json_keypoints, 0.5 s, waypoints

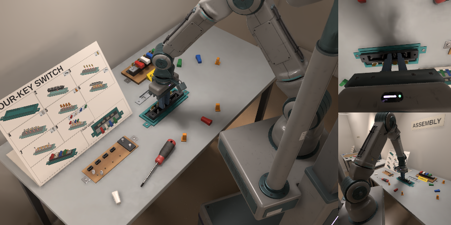R 384 342 44, 0 0 -100, -50 87 0, 16. Base. Camera -538 646 1076, 63 -22 -75, -33 -95 1
{"arm": {"points": [384.0, 341.9, 164.0, 392.4, 326.6, 44.0, 374.7, 357.5, 44.1]}, "base": [0.0, 0.0, 0.000]}

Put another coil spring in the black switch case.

{"arm": {"points": [273.8, 495.8, 188.4, 290.4, 486.9, 68.4, 256.7, 503.8, 68.4]}, "base": [0.1, 0.0, 0.000]}
